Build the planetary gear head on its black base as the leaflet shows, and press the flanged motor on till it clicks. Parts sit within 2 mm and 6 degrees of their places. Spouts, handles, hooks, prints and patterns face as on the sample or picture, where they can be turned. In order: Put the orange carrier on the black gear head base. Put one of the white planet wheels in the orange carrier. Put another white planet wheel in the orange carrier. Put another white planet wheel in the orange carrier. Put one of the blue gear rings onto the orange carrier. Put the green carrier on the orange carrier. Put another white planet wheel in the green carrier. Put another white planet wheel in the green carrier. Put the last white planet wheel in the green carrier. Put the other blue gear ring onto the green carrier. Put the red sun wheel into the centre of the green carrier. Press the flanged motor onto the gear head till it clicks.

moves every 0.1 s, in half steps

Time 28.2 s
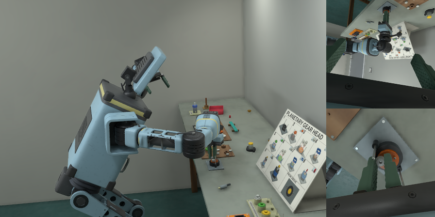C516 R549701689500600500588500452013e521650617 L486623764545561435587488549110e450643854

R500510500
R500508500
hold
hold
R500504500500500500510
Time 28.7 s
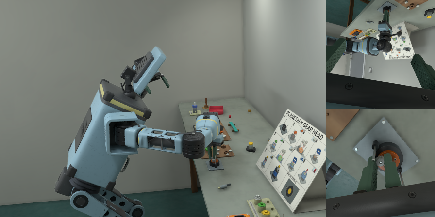C516 R549702689500600500588500452013e521651617 L486623764545561435587488549110e450643854

R500502500500500500506
R500500500
hold
hold
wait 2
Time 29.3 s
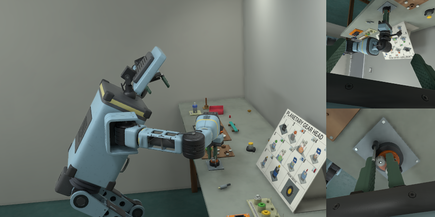C516 R549702689500600500588500452019e521651617 L486623764545561435587488549110e450643854

R500492500
R500482500
R503468505500506500500
R506458513500516500500
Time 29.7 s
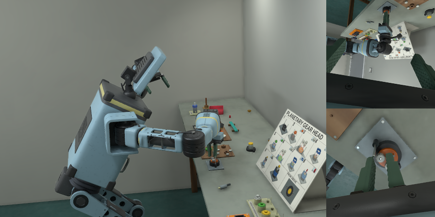C516 R550698689500600500587500451019e522649618 L486623764545561435587488549110e450643854

R513454534500524500500
R522458556500528500504
R531472579500532500500
R534492592500536500500
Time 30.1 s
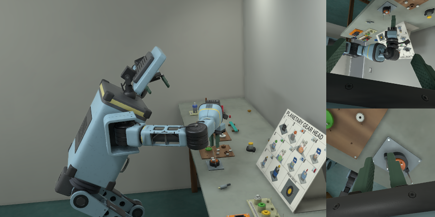C516 R555689703500600500573500432023e526645629 L486623764545561435587488549110e450643854

R532516585500534500500e520498586
R528532571500530500500
R520542547502526500500
R510544528502520500500
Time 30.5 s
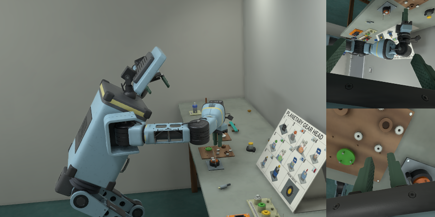C516 R560696716500600500557500418023e530647645 L486623764545561435587488549110e450643854

R504534513500512498500
R501522504500508498500
R500510500
hold
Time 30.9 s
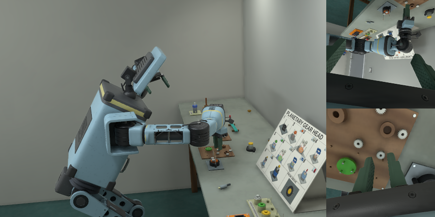C516 R561700717500600500552500415023e530650646 L486623764545561435587488549110e450643854

hold
R500504500500502500500
R500508500
R498516500500506502500
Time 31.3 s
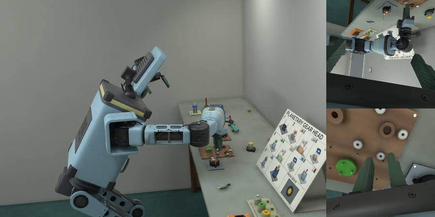C516 R561701717500600500551500414023e530650646 L486623764545561435587488549110e450643854

R496522499500510502500
R498524500500510500500
R500524500500508500500
R500520500
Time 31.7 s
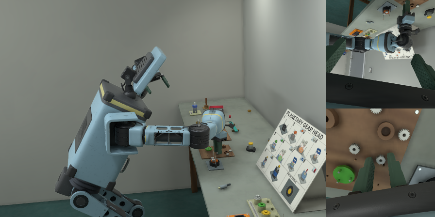C516 R560707717500600500545500411023e529653646 L486623764545561435587488549110e450643854

R500514500500502500500
R500506500
hold
hold
R500500500500500500477
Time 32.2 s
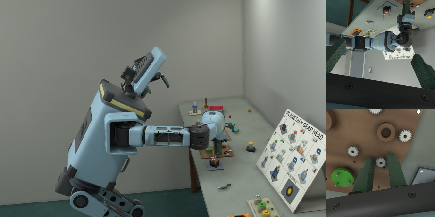C516 R560708717500600500545500411023e529654646 L486623764545561435587488549110e450643854

hold
hold
hold
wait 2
R500492500
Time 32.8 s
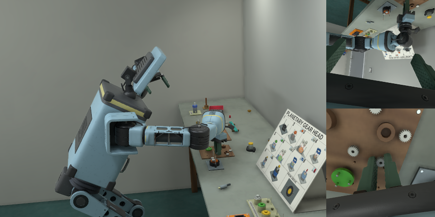C516 R560708717500600500545500411013e529654646 L486623764545561435587488549110e450643854

R500484498
R499468496500506500500
R499456490500512500500
R498444473500518500500
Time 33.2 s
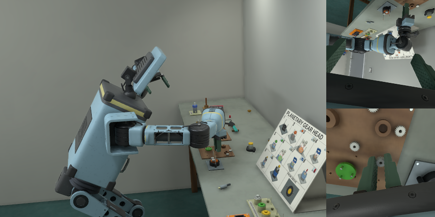C516 R560702716500600500541500409013e529651645 L486623764545561435587488549110e450643854

R492440454500524500500
R488448430500528500500
R486462411500530502500
R487480407500528502500
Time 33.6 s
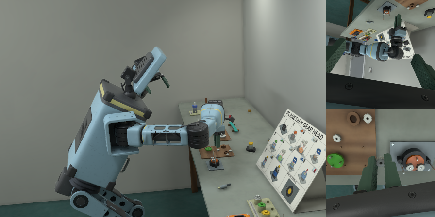C516 R558691702500600501522500402013e527646632 L486623764545561435587488549110e450643854

R487494417500526502500e474494424
R487508434500520502500
R491516452500516500500
R496518471498512500500
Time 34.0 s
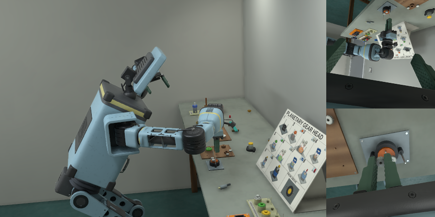C516 R555691688500600501508501400013e522646618 L486623764545561435587488549110e450643854

R500516488
R501510496500502500500
hold
hold
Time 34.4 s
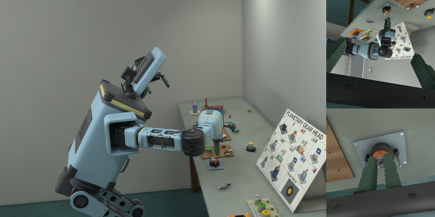C516 R555694685500600500503500400013e521647616 L486623764545561435587488549110e450643854

hold
hold
R500504502
R498508502
R498512502
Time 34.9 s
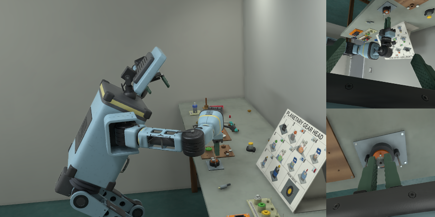C516 R555694686500600500503500400013e521648616 L486623764545561435587488549110e450643854

R500512502500502500500
R500512502
R500510500
R500510500
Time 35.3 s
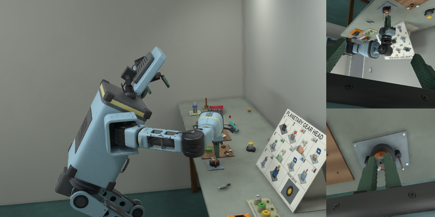C516 R555697686500600500502500400013e521649617 L486623764545561435587488549110e450643854

R500510500
R500512500
R500510500
R500510500
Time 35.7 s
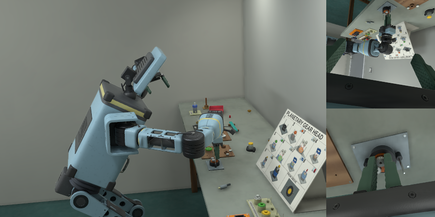C516 R555699686500600500502500400013e521650617 L486623764545561435587488549110e450643854

R500510500
R500510500
R500510500
R500508500
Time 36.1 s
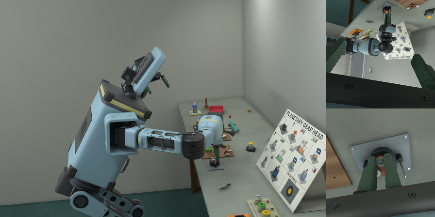C516 R555701686500600500502500400013e521651616 L486623764545561435587488549110e450643854

hold
hold
R500502500500500500510
R500500500500500500506
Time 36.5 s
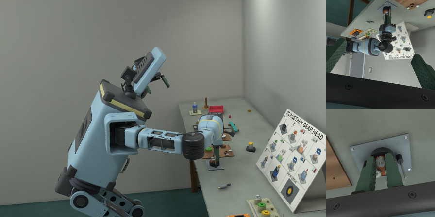C516 R555702686500600500502500400023e521651616 L486623764545561435587488549110e450643854

hold
hold
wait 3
R500492500
R500482500
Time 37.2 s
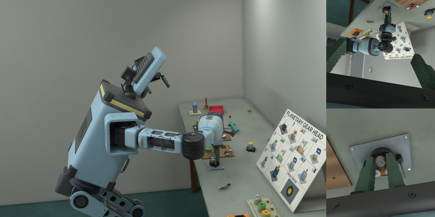C516 R555701686500600500502500400019e521651616 L486623764545561435587488549110e450643854

R500466500
R499454504500498500500
R493450523503494496500
R487452549503488492500
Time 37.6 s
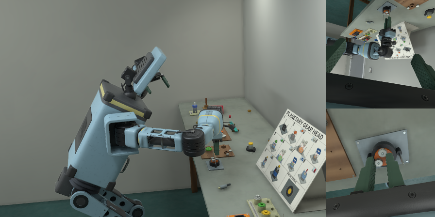C516 R554692688501600501504501400019e522647618 L486623764545561435587488549110e450643854

R479464576504480486500e520478547
R474478597506476485500e522482558
R473490607506476483500
R471496609506476483540
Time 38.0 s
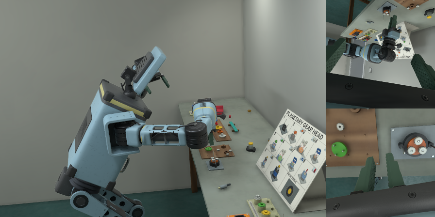C516 R549687707512599506521503402019e526644630 L486623764545561435587488549110e450643854

R471498609508476483540
R471500609508474483540
R471504607506474483528
R471508607506476483500e506500584
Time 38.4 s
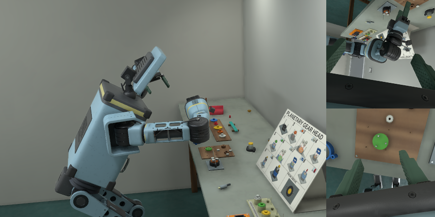C516 R544687728522597513537504407060e530644647 L486623764545561435587488549110e450643854

R473512607508476485500e501502581
R473516607508476485500e497504578
R474520597508476485500
R476526583506478485500
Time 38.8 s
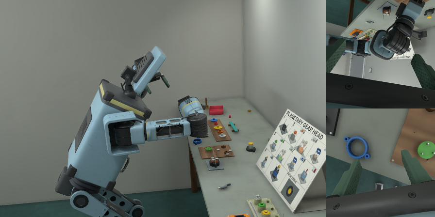C516 R538690753530592523555502417067e529645664 L486623764545561435587488549110e450643854

R483528564506484487500
R488530545505488491500
R492524525503492494500
R497518510503494496500
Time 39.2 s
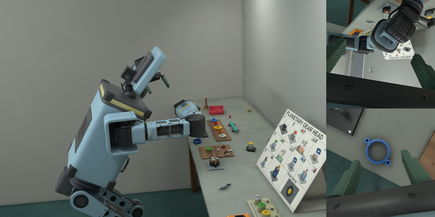C516 R535696764535589529563500423067e528648672 L486623764545561435587488549110e450643854

R499510504
R500504500
hold
hold
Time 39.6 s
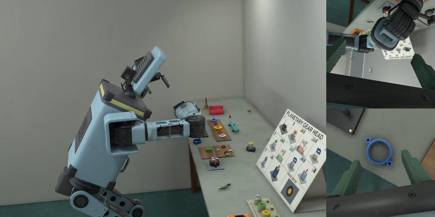C516 R535698764535589530564500424067e528649672 L486623764545561435587488549110e450643854

R504504503
R507508507
R512518516
R513528520498498500500
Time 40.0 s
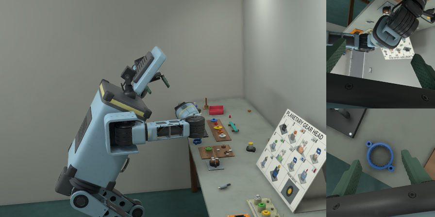C516 R537700767535589530564500424067e527650673 L486623764545561435587488549110e450643854

R512536516
R507536509
R502528502
R500518500
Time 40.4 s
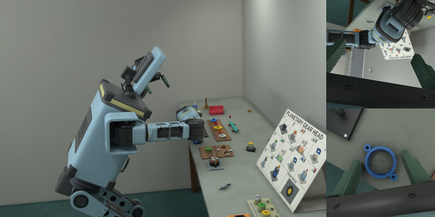C516 R538707768535589529565499424067e526654676 L486623764545561435587488549110e450643854

R500508500
hold
hold
R500500500500500500460
R500500500500500500460
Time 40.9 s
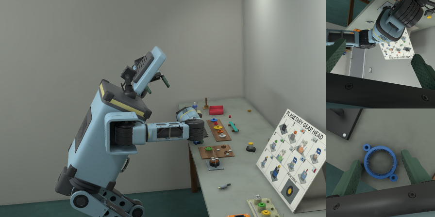C516 R538708768535589529565499424067e526655676 L486623764545561435587488549110e450643854

R500500500500500500460
R500500500500500500460
R500500500500500500490
R500500500500500500490
R500500500500500500490
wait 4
R500492500
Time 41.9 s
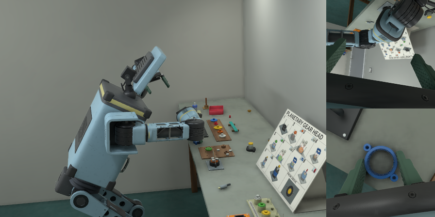C516 R538708768535589529565499424051e526655676 L486623764545561435587488549110e450643854

R500482500
R501468494500498500500
R502456484500494500500
R507446465500492500500e512468459
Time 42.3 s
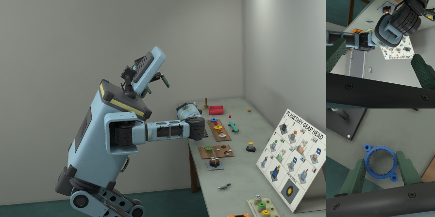C516 R538700766534589530567500426051e527652674 L486623764545561435587488549110e450643854

R512444443500490500500e515464437
R515448421500490500500e514470415
R515456407500488502500e510480400
R518466398500488500500e501484389
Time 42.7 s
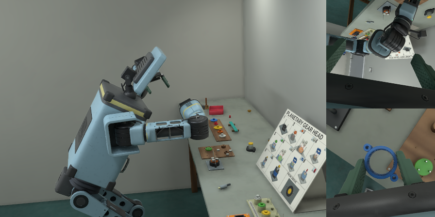C516 R541689748531589533573500432051e530645657 L486623764545561435587488549110e450643854

R519474396500488500500
R519478394500488500500
R517488393498488502500
R519488394498488500500
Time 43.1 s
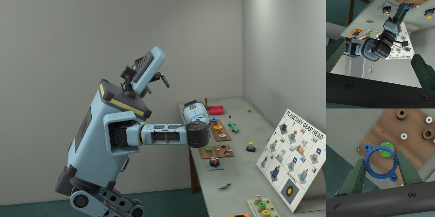C516 R545685725528589536579500439051e527644632 L486623764545561435587488549110e449643854

R519492394500486500500
R519496392500486500500e453500392
R519500394498488500500e449496404
R518502402498490500500
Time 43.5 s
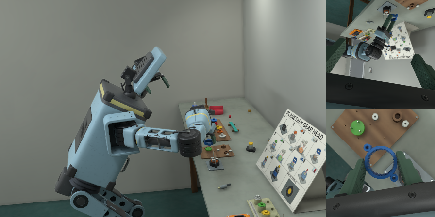C516 R549684702525589538585499447051e517645609 L486623764545561435587488549110e450643854

R516504413500490500500
R514510429500492500500
R510512445500494500500
R507512467
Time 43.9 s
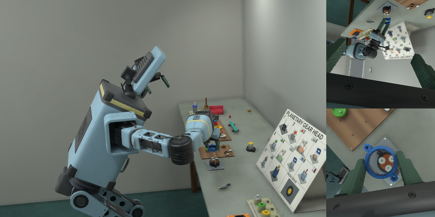C516 R551687688522589540587500452051e508646597 L486623764545561435587488549110e450643854

R504510482500498500500
R501508494
R500504498
hold
hold
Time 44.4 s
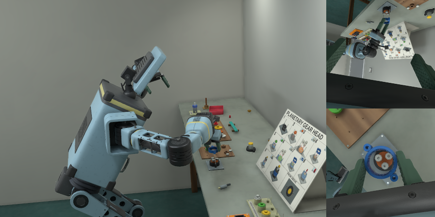C516 R551688686522589540588500452051e506647595 L486623764545561435587488549110e450643854

R500502500
R502504500
R502508500
R504510501
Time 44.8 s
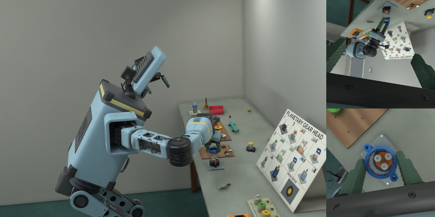C516 R552689686522589540588500452051e506648596 L486623764545561435587488549110e450643854

R502510498
R500510500
R500512500
R500512500
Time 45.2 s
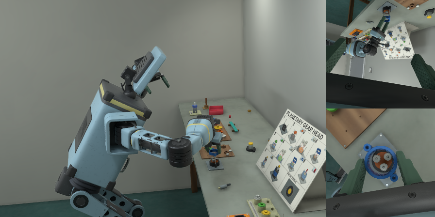C516 R552691686522589540588500452051e506648596 L486623764545561435587488549110e450643854

R500510500
R500510500
R500510500
R500512500
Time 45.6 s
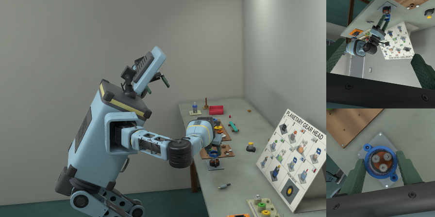C516 R552694686522589540588500452051e506649595 L486623764545561435587488549110e450643854

R500512500
R500510500
R500510500
R500512500
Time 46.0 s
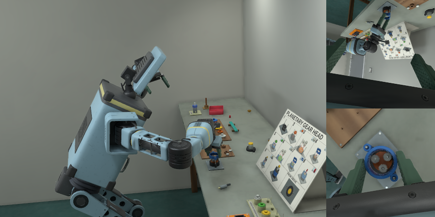C516 R552696686522589540588500452051e506650595 L486623764545561435587488549110e450643854

R500512500
R500510500
R500510500
R500512500
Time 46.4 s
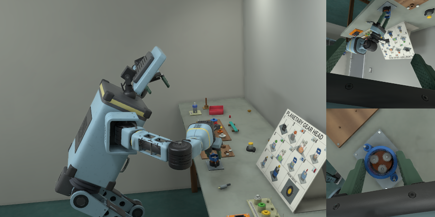C516 R552699686522589540588500452051e506651595 L486623764545561435587488549110e450643854

R500512500
R500510500
R500510500
R500510500
